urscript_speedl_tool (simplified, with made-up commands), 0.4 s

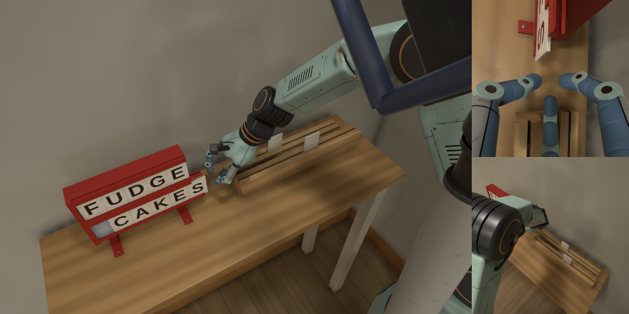R -79 664 565, -56 82 -4, -8 -1 100, 24, tips 0 -20 146, 17 10 147, -17 10 147. Base. Camera 765, -3 73 68, 100 5 0

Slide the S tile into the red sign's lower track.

speedl(in_tool([0.025, -0.011, 0.016, -0.29, 0.14, 0.38]), a=5)
rq_move(213)
set_thumb([0.000, 0.000, 0.000])
set_index([0.000, 0.000, 0.000])
set_middle([0.000, 0.000, 0.000])
set_base([0.000, 0.000, 0.000])
